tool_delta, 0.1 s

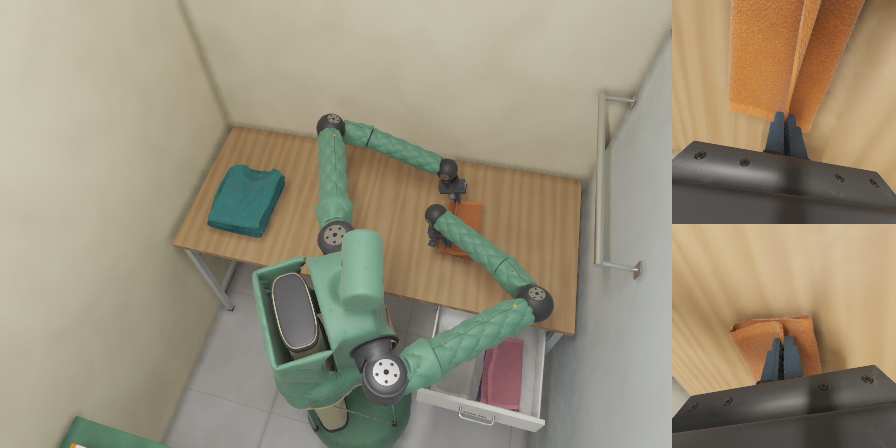R 291 1828 1036, 29 95 -9, -91 30 27, 4. L 357 1828 1255, 29 95 -8, -92 30 27, 4. Base. Camera 2698, -8 84 54, 100 10 0

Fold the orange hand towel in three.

R500504510500500500496 L500505509501500500503 B500500500
